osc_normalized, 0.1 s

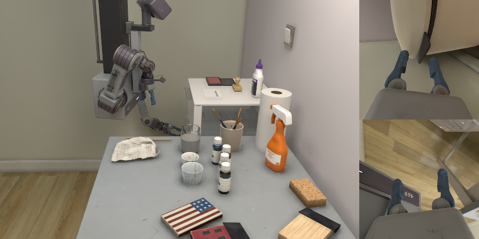R 173 -54 805, 0 0 -100, 82 -57 0, 72. L 235 500 367, 89 18 -41, -43 8 -90, 42. Base. Camera 598 -1579 1381, -15 91 -40, 98 18 2

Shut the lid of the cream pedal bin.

[0.000, 0.000, 0.000, 0.000, 0.000, 0.000, -1.00, -0.045, 0.011, 0.119, 0.011, 0.061, 0.000, -0.78, 0.000, 0.000, 0.000]
